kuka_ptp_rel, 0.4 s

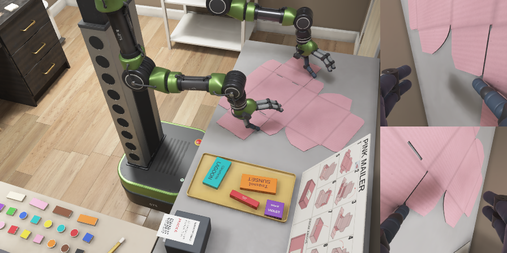R joints -4 -2 98 4 -87 -25, 562 -132 61, 67 37 -64, 56 32 77, 107, tips 0 -60 147, 12 64 146, -12 64 146. L joints 4 24 62 5 -77 -35, 720 201 53, 67 -37 -64, -55 32 -77, 88, tips 0 51 146, 12 -54 147, -12 -54 147. Torso joints 694. Base. Camera 697 -1079 1096, -29 60 -75, 93 34 -9

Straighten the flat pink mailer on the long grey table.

R: PTP_REL {A1 4.49, A2 -1.74, A3 1.81, A4 1.80, A5 -1.19, A6 -10.01}
R: GRIP(121.4)
R: SET_thumb({thumb_x 0.0, thumb_y -4.8, thumb_z -1.5})
L: PTP_REL {A1 1.52, A2 -11.01, A3 15.37, A4 1.18, A5 -5.08, A6 -6.74}
L: GRIP(100.3)
L: SET_thumb({thumb_x 0.0, thumb_y 3.7, thumb_z -1.2})
